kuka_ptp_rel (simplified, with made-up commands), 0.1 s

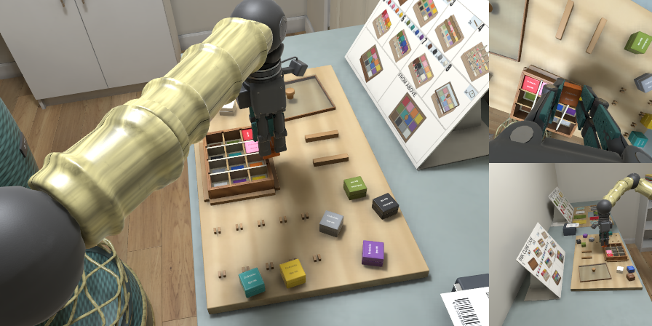R joints 132 50 56 110 114 81 54, 681 -253 107, 1 0 -100, -6 -100 0, 32. Torso joints 443. Camera 499 -866 691, 15 69 -71, 95 -30 -10

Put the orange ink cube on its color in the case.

PTP_REL {A1 0.40, A2 0.28, A3 -0.33, A4 1.17, A5 -0.05, A6 -0.46, A7 2.68}
GRIP(22.4)
